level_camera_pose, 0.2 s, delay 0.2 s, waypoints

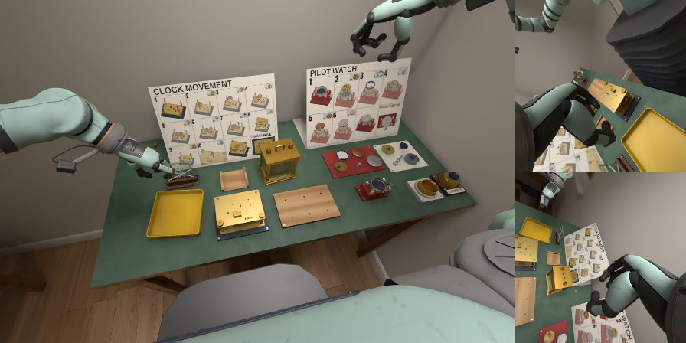R 219 200 410, 0 100 0, -82 0 58, 12, tips 14 22 90, 14 56 92, 6 36 62. L -234 417 279, 3 100 2, -100 3 9, 16, tips 14 -19 91, 14 -60 92, 5 -36 63. Base. Head -12 53. Camera 654, 0 81 58, 100 0 0
R555550352500600500418500558012t500500500i500500500m500500500 L442604320503600502400503509016t500500500i500500500m500500500 B500500500 E500500

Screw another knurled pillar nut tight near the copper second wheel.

R555550353500600500419500558013 L431599324502600504402503479017i500500501m500500499
